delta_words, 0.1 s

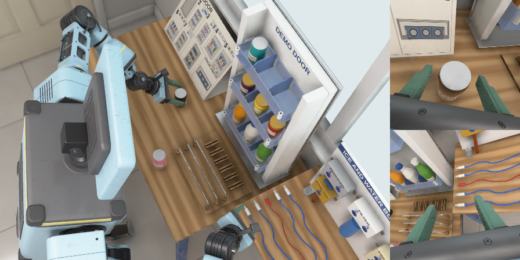R 217 1405 368, 49 66 57, 61 21 -76, 65. L -6 1630 946, 79 60 9, 11 0 -99, 75. Base. Camera 1712, 3 90 43, 100 -4 0

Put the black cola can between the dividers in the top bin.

R right 0 L right 6 down 5 away 1 tipaway 0 B500500500
